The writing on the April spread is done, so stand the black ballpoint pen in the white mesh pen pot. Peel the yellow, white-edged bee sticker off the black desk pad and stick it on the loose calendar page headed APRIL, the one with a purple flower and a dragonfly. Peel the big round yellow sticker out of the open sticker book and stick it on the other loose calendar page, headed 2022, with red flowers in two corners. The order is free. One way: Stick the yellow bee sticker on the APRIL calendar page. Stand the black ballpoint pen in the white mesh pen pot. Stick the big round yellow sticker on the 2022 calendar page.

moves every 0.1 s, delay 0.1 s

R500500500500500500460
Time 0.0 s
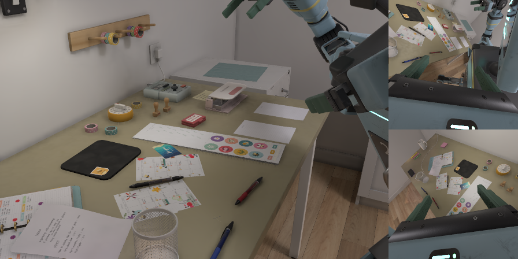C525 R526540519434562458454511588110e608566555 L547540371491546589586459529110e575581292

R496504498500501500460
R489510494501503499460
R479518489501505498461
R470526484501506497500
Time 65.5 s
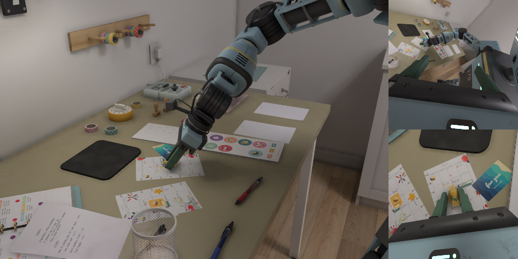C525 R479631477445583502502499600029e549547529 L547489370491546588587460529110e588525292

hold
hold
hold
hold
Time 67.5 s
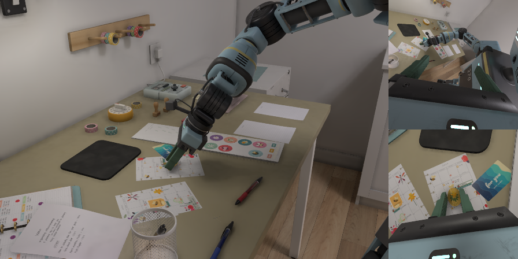C525 R479631477445583502502499600029e549547529 L547490370491546588587460529110e588525292

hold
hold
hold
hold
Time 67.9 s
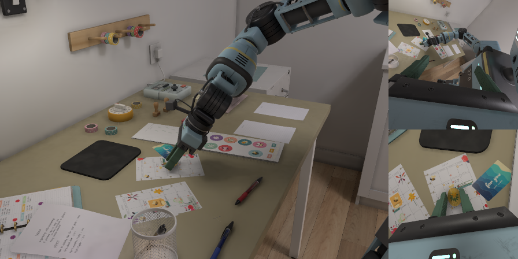C525 R479631477445583502502499600029e549547529 L547490370491546588587460529110e588525292

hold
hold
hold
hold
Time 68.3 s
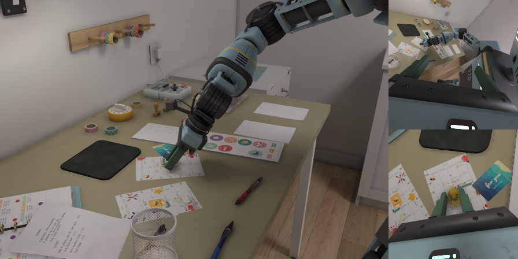C525 R479631477445583502502499600029e549547529 L547490370491546588587460529110e588525292

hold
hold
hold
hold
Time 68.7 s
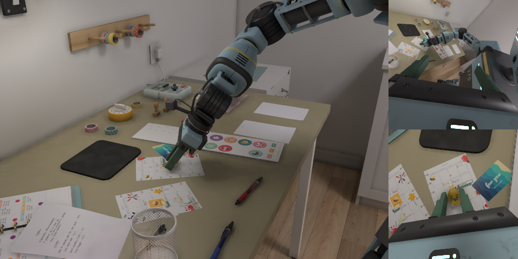C525 R479631477445583502502499600029e549547529 L547490370491546588587460529110e588525292

R500500500500500500510
hold
hold
hold
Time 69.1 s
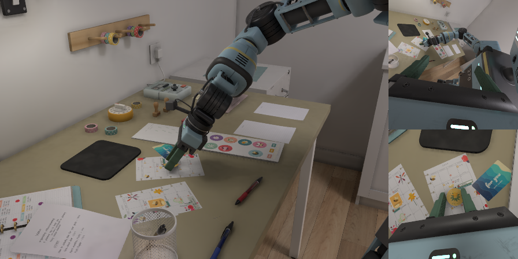C525 R479631477445583502502499600039e549547529 L547490370491546588587460529110e588525292

R500500500500500500510
hold
hold
hold
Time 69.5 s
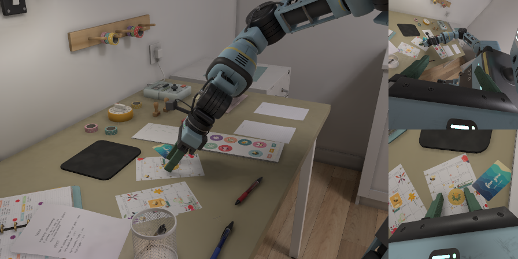C525 R479631477445583502502499600049e549547529 L547490370491546588587460529110e588525292

R500499500
R500496500
R499493500
R499494500
R500498500
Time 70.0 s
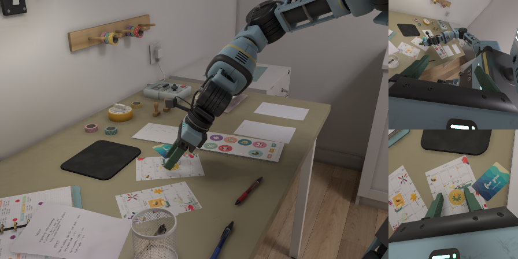C525 R479629477444583502502499600049e549546530 L547490370491546588587460529110e588525292

hold
hold
R502500500500500500492
R504500501
R505500503500500500492
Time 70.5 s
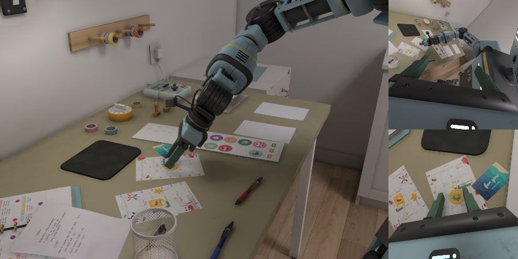C525 R480629477444583502502499600041e550546530 L547490370491546588587460529110e588525292

R505501503
R504502503500500500492
R503503501
R502505500500500500492
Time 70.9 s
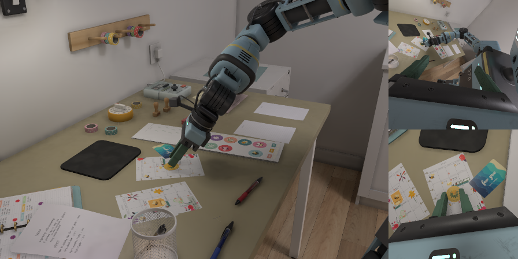C525 R481629478445583502502499600028e551546531 L547490370491546588587460529110e588525292

R501506500
R500506500500500500492
R500506500
R500506500500500500497
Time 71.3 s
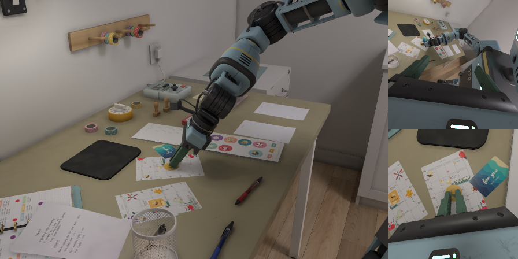C525 R482631478444583502502499600012e551547531 L547489370491546588587460529110e588525292

R500500500
R500500500500500500497
R499500500500500500500
R500500500500500500506
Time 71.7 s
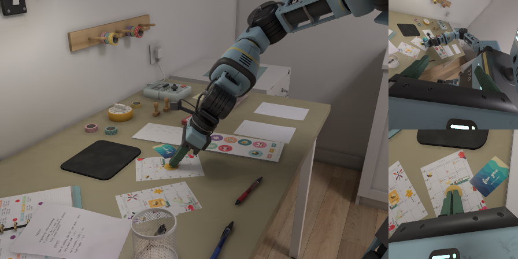C525 R482631478444583502502499600003e551547531 L547490370491546588587459529110e588525292

hold
hold
R500503501
R500506501500500499500
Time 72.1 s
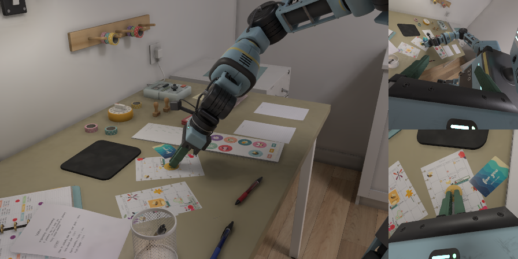C525 R482631478444583502502499600007e551547531 L547490370491546588587460529110e588525292

R500508501500500491500
R500508501500500483500
R500509501501500480500
R500509501501500479500
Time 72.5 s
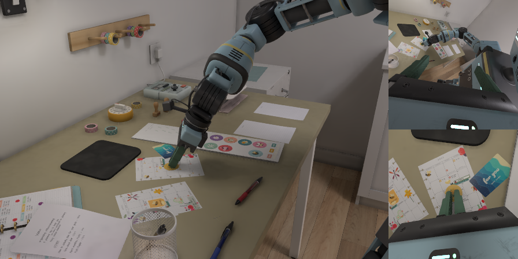C525 R481632478460592502502499600007e547545528 L547490370491546588587460529110e588525292

R500509501500500479500
R500509501500499479500
R500509501500499479500
R501509500500500481500
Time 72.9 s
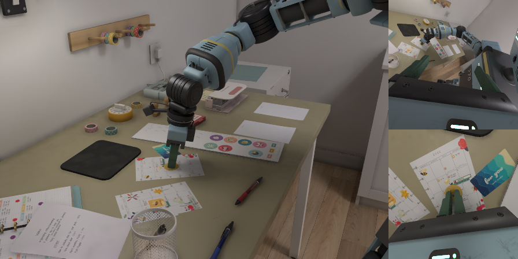C525 R481633478490599501501499600007e541545520 L547490370491546588587460529110e588525292

R501508500500500488500
R501506500
R501502500
R501497500500500500514
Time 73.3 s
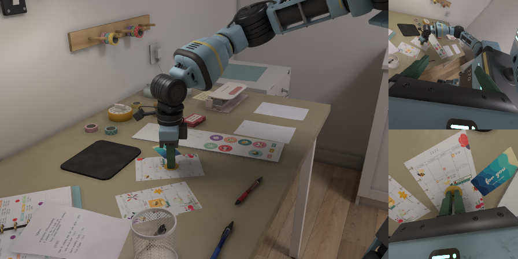C525 R481633478500600501502499600007e539545516 L547490370491546588587460529110e588525292

R501496500
R500496500
hold
hold
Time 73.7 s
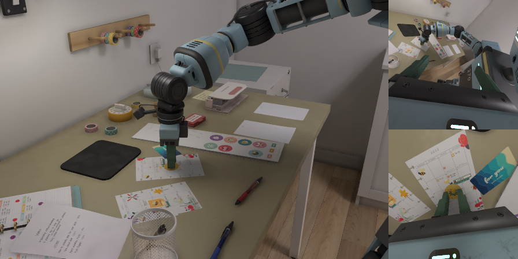C525 R481631478500600501502499600021e539545517 L547489370491546588587460529110e588525292

hold
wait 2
R500503500
R500505500
R500507500
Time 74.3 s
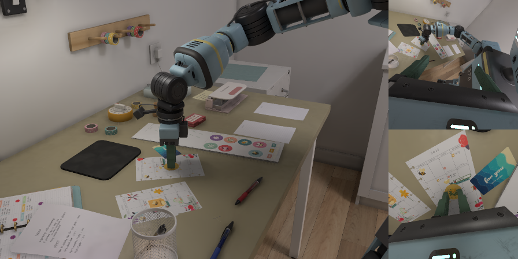C525 R481632478500600501502499600021e539545517 L547489371491546588587460529110e588525292

R500507501
R501506501
hold
hold
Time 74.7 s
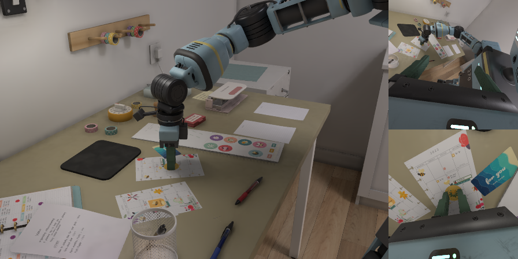C525 R481633478500600501502499600021e539545516 L547489370491546588587460529110e588525292

hold
R501498501
R502489501500500500539
R503478501500500504500
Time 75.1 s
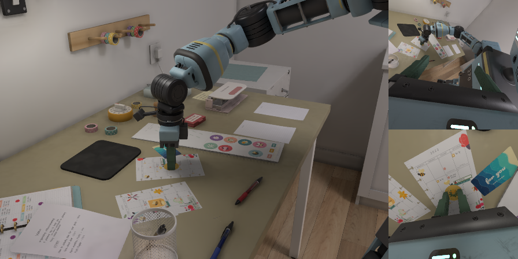C525 R482633478500600501502499600021e539545517 L547490370491546588587459529110e588525292

R507473502500500509500
R510474503500501513500
R512477503500501515500
R514479504500501516500
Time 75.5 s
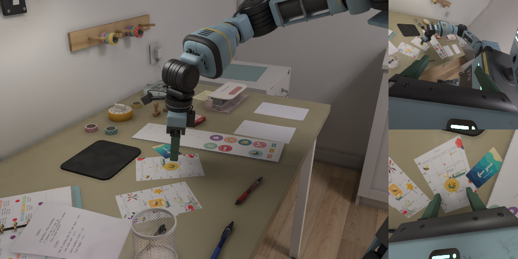C525 R484622479488599501502499600060e543540526 L547489370491546588587460529110e588525292

R514479503499501516500
R514479503500501515500
R512481503500501514500
R509486502500501510500
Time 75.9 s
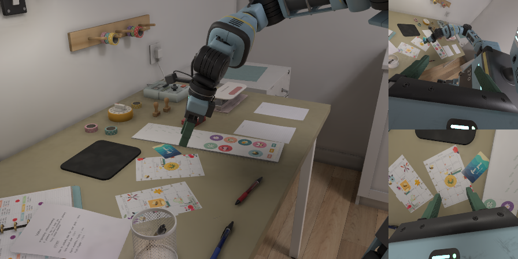C525 R491612480462592502504499600060e554534539 L547489371491546588587460529110e588525292

R506491501500500507500
R503495500
hold
hold
